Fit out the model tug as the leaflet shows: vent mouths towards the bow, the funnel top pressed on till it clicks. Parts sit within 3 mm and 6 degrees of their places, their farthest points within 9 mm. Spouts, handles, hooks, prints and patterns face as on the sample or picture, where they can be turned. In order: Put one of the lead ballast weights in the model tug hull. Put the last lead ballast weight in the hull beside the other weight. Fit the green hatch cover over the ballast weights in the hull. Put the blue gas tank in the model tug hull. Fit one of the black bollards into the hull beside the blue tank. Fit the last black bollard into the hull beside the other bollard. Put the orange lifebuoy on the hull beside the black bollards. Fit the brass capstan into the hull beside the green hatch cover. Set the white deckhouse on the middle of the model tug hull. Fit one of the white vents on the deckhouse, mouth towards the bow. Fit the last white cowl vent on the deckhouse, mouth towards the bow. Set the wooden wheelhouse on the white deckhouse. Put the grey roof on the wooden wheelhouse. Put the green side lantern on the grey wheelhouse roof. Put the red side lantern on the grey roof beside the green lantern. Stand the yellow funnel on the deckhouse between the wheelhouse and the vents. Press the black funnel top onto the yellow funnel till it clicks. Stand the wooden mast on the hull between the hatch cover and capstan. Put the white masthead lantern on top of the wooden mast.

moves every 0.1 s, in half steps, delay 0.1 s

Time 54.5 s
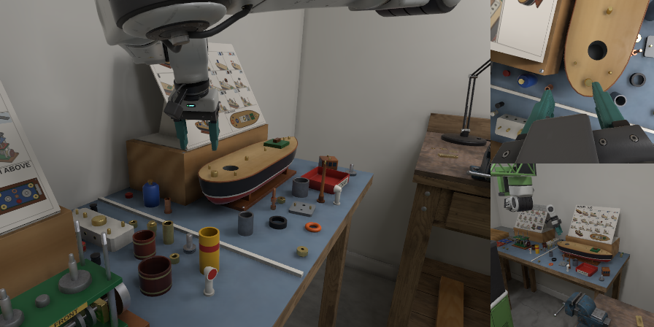C519 R471550430507593537599499484060e483485329

R405506540511536497500e472528558
R410520544511532497500
R422548537509526499500
R440572529506522500500
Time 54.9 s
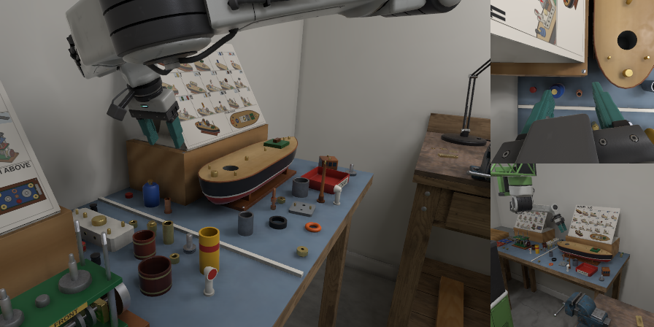C519 R452553438518589541592499461060e478493342

R465580518504514499500e494546549
R484572509502506501500
R494554504499502502500
R499534502
